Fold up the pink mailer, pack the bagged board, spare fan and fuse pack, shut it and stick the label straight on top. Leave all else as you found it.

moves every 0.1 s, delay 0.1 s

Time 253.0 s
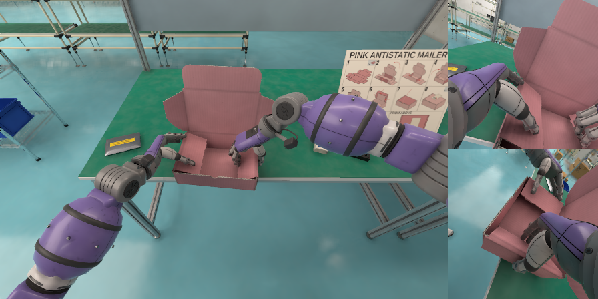C549 R518614340517599497403517514051t514514625i521579626m503580626r488580622e587551291 L469605348574555537539510408096t515509623i521401626m505394626r487394622e414594238 E500550

Rt501501500m501498499 Lt498499500i498504500
Li498504500
Lt498499500i498503500
Ri500500499 Lt497499500
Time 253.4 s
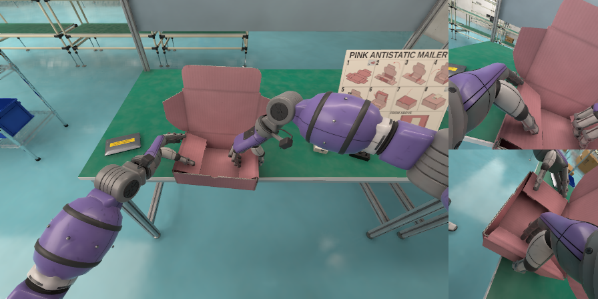C549 R519614340520598497403521514051t515514625i521579626m504580625r488580622e586551292 L469605347574555537539510408096t515509623i521400626m504394626r487394622e414594238 E500550

Lt498499500i498505501
Rt500502499 Lt499499500
Li498506502
Ri500500501 Li498507502
Lt497499500
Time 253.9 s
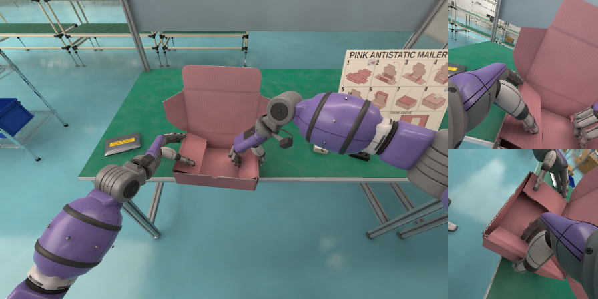C549 R519614340520598497403520514050t515514624i521580625m504580625r488580622e586551291 L469605347574555537539510408096t515508623i521400626m504394626r487394622e414594238 E500550

Lt498499500i498506501
Ri500499500 Lt500499500
Rt500501501 Lt498499500i498505501
Rm500498500 Lt498499500i498504501
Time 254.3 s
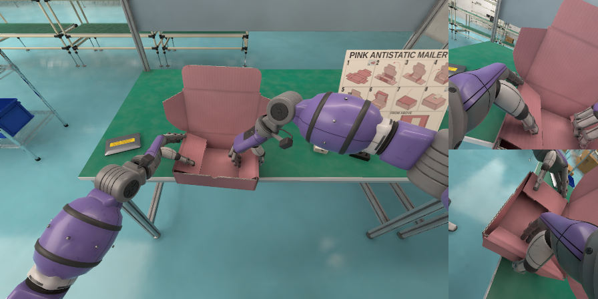C549 R519614340520598497403520514050t515514624i521580626m504580625r488580622e586551291 L469605348574555537539510408096t515508623i521401626m504394626r487394622e414594238 E500550

Lt500499500i498504500
Rt500502500 Lt498499500
Li498503500
Lt497499500
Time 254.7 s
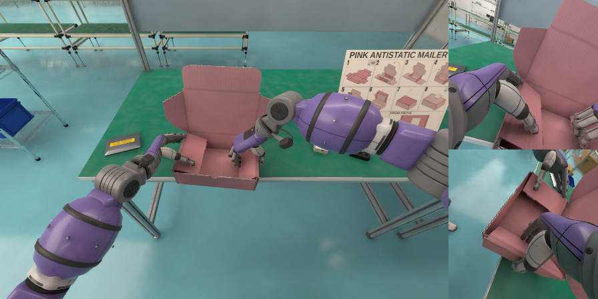C549 R519614340520598497403520514051t515514625i521580626m504580625r488580622e586551291 L469605347574555537539510408096t515508623i521400626m504394626r487394622e414594238 E500550

Li498505501
Rt499502500 Lt499500500
Ri500499499m499497499 Lt503500500i498506502
Lt498500500i498507502
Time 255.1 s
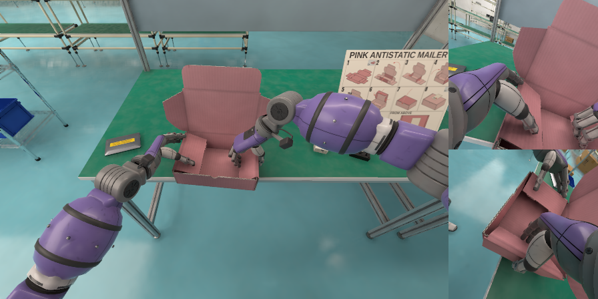C549 R519614340520598497403520514051t515514625i521580626m504580625r488580622e586551291 L469605347574555537539510408096t515508623i521400625m504394626r487394622e414594238 E500550

Lt498499500
Rt500503500 Lt496499500
Lt498499500i498505501
Rm500497500 Lt500499500
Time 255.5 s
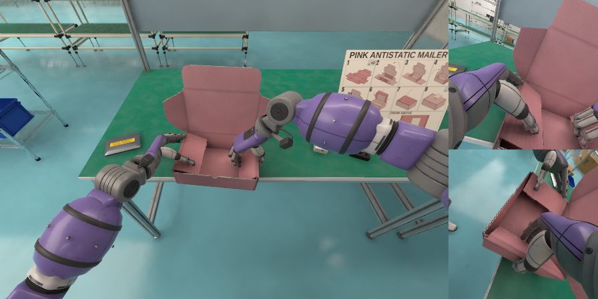C549 R519614340520598497403520514050t515514625i521579625m503580625r488580622e586551291 L469605348574555537539510408096t515508623i521401626m504394626r487394622e414594238 E500550

Ri500499501 Lt497499500
Lt498499500i498504500
Ri500500501 Lt497499500i498503500
Rt501503499m501497499
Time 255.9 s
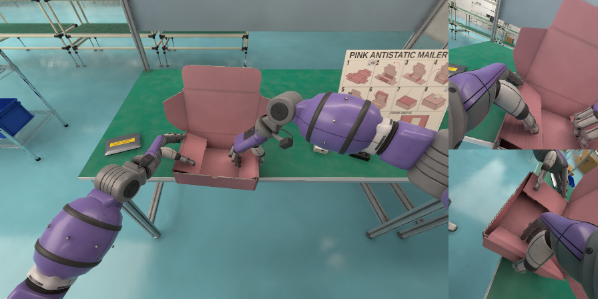C549 R519614340520598497403520514050t515514625i521579625m503580626r488580622e586551291 L469605348574555537539510408096t515508623i521401626m504394626r487394622e414594238 E500550

Lt499500500
Lt502500500
Rt500502500i500500499 Lt498500500i499504501
Lt498499500i499505501
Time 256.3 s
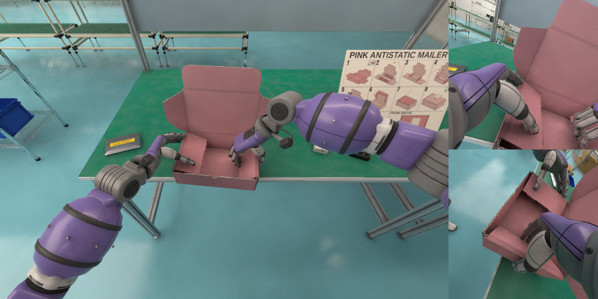C549 R519614340520598497403520514050t515515624i521579626m504580625r488580622e586551291 L469605347574555537539510408096t516508623i521400626m504394626r487394622e414594238 E500550

Lt496499500
Lt501500500i498506501
Lt497499500
Lt498499500
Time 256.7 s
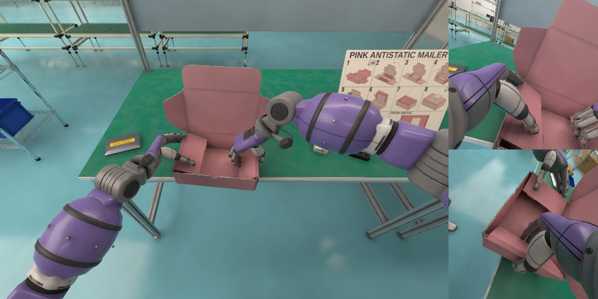C549 R519614340520598497403520514050t515514624i521579625m504579625r488580622e586551291 L469605347574555537539510408096t515508623i521401626m504394626r487394622e414594238 E500550

Rt500501501i500498501m500498500r500498500 Lt501500500i498507502
R501500500500500501500i500496500m500499500r500495500 Lt497499500
R503500500500500503500t500501500i500495500m499500500 Lt498499500
R505501499500500505500t501516498i500493499m500495499r500496500 Lt496499500
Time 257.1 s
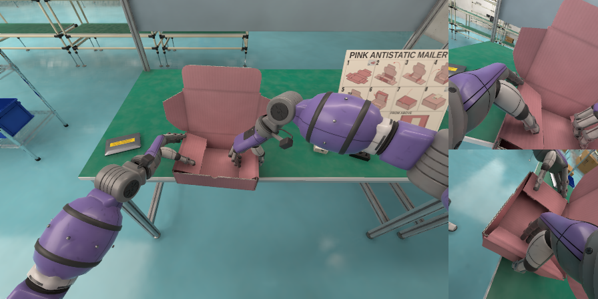C549 R519614340520598497403520514051t515514625i521579626m504580625r488578622e586551291 L469605348574555537539510408096t516508623i521401626m504394626r487394622e414594238 E500550

R506501499501500505500t502532492i499485497m500490498r500495499 Lt498499500i498505501
R506501499501501505500i499485497 Lt501500500i498504500
R503501500501500505500t502527492i500483496m500490498r500496499 Lt498499500i498503500
R502501500501500505500t501521493i500484496m500492498r500497500 Li499503500
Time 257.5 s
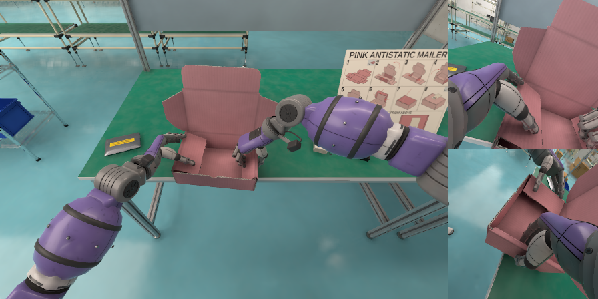C549 R521615339513599498402513515025t516530622i520569624m504572624r488572621e589552288 L468605348574556537539510408096t515508623i521401626m503392625r487394622e414594238 E500550

R501501500501500505500t501520493i500485496m500492499r500497500 Lm501502500
R502501500500500505500t501522492i499484496m500493499r500497500 Lt501500500
R503501499500500505500t501524491i499483495m500493499r500497500 Lt498500500
R504502499501500505500t502525490i499481494m500492498r500497500 Li498504501m501503500
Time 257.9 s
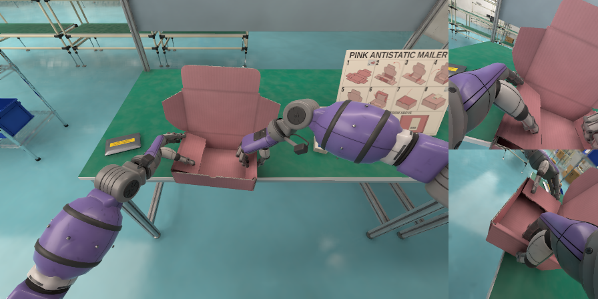C549 R522615339506600499401506515016t516534622i521564624m504566624r488568621e592554286 L468605348574556537539510408096t515508623i521401626m504392625r487394622e414594238 E500550

R504502499501500505500t502526489i500480493m501490497r500496499 Li498505501
R504502500500500505500t502526489i500479492m501489497 Lt500500499
R504502500500500505500i500479492m501490497r500497499 Lt498500499m501503501
Rt502524489i499481492m500492498r500498500 Lt501500500i498506501
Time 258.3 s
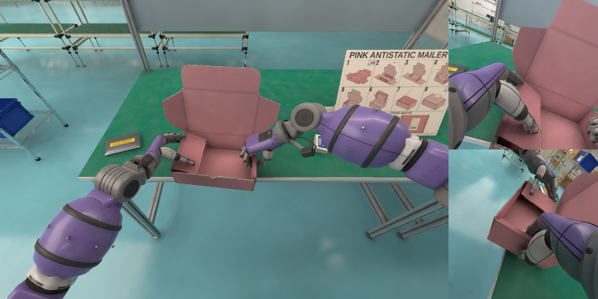C549 R523615339499600500401499515004t516541621i521559623m504561623r488564620e594555283 L468605348574556538539510408096t515508623i521401626m504393625r487394622e414594238 E500550

R502502500t502524488i499479491m500490496r500498500 Lt502500500m501503501
Rt502526487i499477490m500488496r500498500 Lt497500500i497506501m501503501
Rt502527486i498476489m500487495r500497500 Lt497500500m500503501
Rt502529485 Lt501500500i497506501m500503501
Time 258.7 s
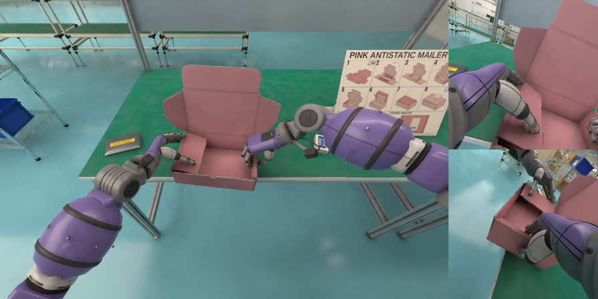C549 R524615339496600500401496515003t517541621i523559624m504560624r488562620e595555282 L468605348574555537539510408096t517508623i521402626m504393625r487394622e414594238 E500550

Ri501476489r500497499 Lt498500500
Rr500496499 Lt499500500
Lt501500500
Lt497499500i497506501m501503500
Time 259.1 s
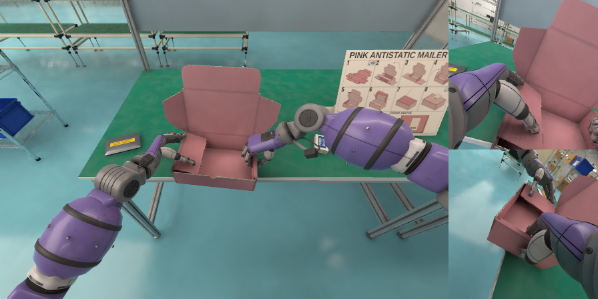C549 R524615339496600500401496515003t516541622i521559624m503560624r488561620e595555282 L468605348574555538539510408095t516509623i521403626m504394626r487394622e414594238 E500550

Lt497499500
Lt496499500
Rt503529485m502487494r501496499 Lt498499500
Lt501500500
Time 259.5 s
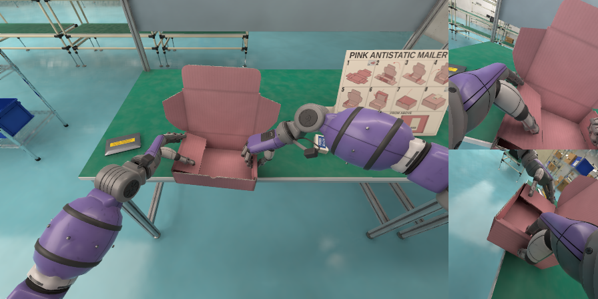C549 R524615339496600500401496515003t516541622i522559624m503560624r487561621e595555282 L468605348574555538539510408095t515508623i521403626m504394625r487394622e414594238 E500550

Lt498499500
Lt501500500
hold
Rt502528485i498477489m499487493r500495498 Lt497499500
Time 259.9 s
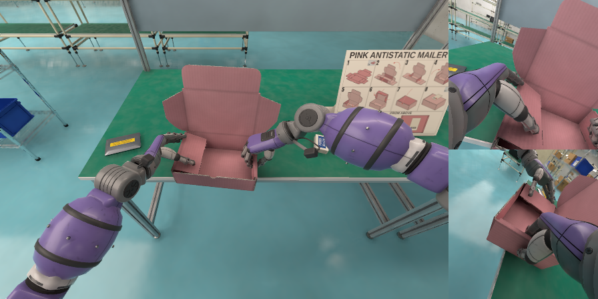C549 R524615339496600500401496515003t516541622i522558624m505560624r488561621e595555282 L468605348574555538539510408095t516508623i521403626m504394625r487394622e414594238 E500550

Lt499499500i497505501
Lt496499500m501502501
Lt498499500
hold
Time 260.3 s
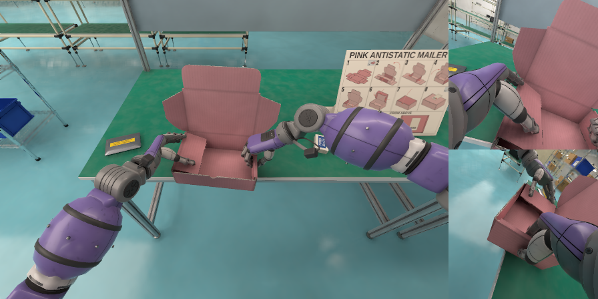C549 R524615339496600500401496515003t515541622i519558624m503559624r488560621e595555282 L469605348574555538539510408095t516508623i521403626m504394625r487394622e414594238 E500550

Lt496499499i497504500
hold
Lt498499500
Rt503527486
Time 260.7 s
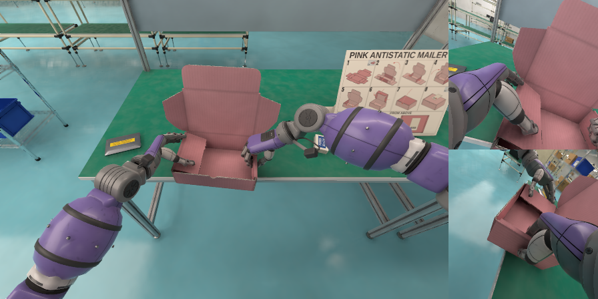C549 R524615339496600500401496515003t515541622i519558624m503559624r488560621e595555282 L469605348574555538539510408095t514508622i521403626m504394626r487394622e414594238 E500550

hold
Li497505501m502502500
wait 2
Rt502527487m502486493r500495498 Lt500499500
Lm501503500
R501504501500500497500
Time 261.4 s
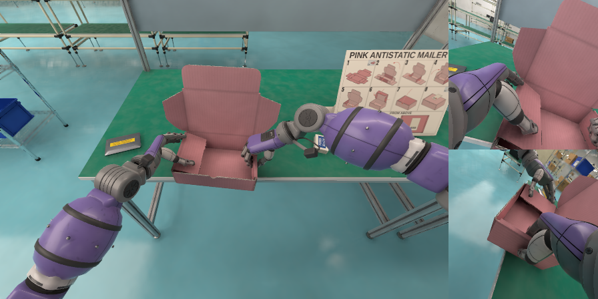C549 R524615339496600500401496515003t515541622i519558624m504559624r488560620e595555282 L469605348574555538539510408094t514507623i521403626m504393625r487394622e414594238 E500550

R500506501499500493500
R499508501499501490500
R499510501498501488500 Lt500500501
R500512500498500488500
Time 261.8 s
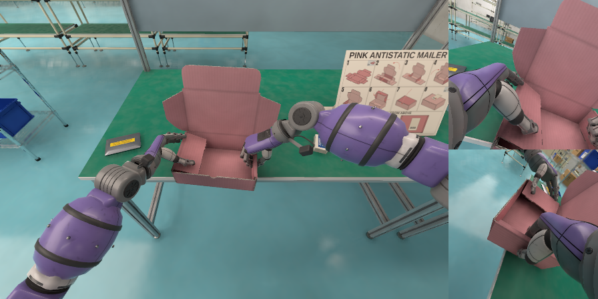C549 R523615339505600499401505515003t515539622i519557624m505558623r487559620e594554284 L469605348574555538539510408094t515507623i521402626m504394625r487394622e414594239 E500550

R500514500498500488500t503530485i500480490m500488493 Lm501503501
R501516500498500488500t506535479i500481491m500492497r500499500e487496512
R501517500497500488500 Lt500501499
R502517498497500490500i495484493r500499501
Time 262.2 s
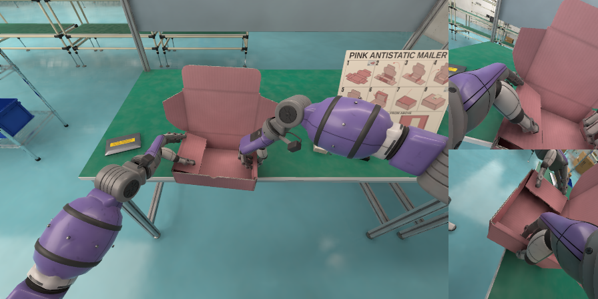C549 R523616340520598498403520515003t517537623i527554623m505556622r488557619e589552289 L469605348574555537539510408094t515507624i521403626m504394625r487394622e414594239 E500550

R504516497498500494500i492486494
R505515496 Lt500499500m500502501
Ri494485493r500497499
Ri499482492
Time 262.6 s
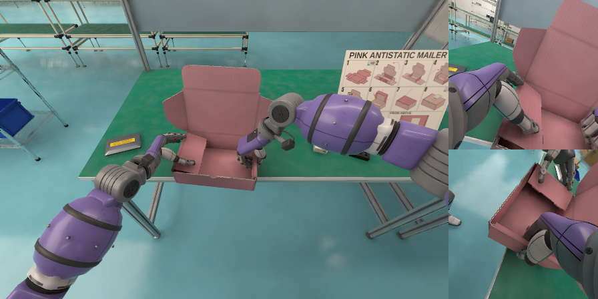C549 R523616340526597496405526515004t515537622i520556623m505557623r487557620e586550292 L469605348574555538539510408094t516507623i521402626m504393625r487394622e414594239 E500550

Lt499500500
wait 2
Li497504500
Lm500503500
Li497504501
Lt498500500i497506501
hold
Li497505501m501503501
hold
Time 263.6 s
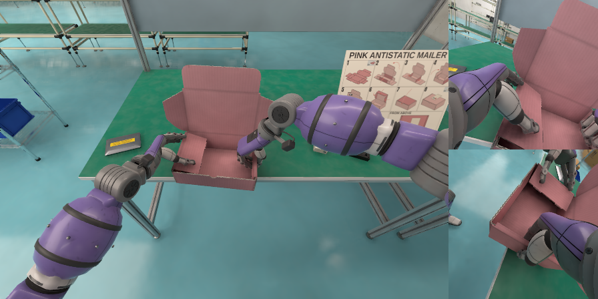C549 R523617339526597496404526514004t515537622i518556623m505557623r487557620e587551292 L469605348574555538539510408094t516507623i520403626m504394625r487394622e414594239 E500550

R503513500499500497500
R503513500498500494500 Li498504500
R502513500498501491500
R502513500498501490500 Lt498500500i498503500
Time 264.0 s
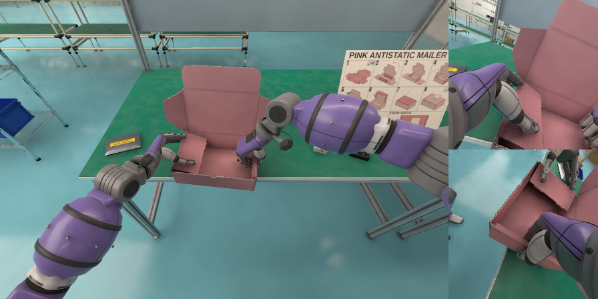C549 R523617339529596496405530514004t515537623i518555623m505557623r487556620e585550293 L468605348574555538539510408094t516507623i520403626m504394626r487394622e414594239 E500550

R503513500498501491500 Lm501502500
Li498504501
Li498505501
hold
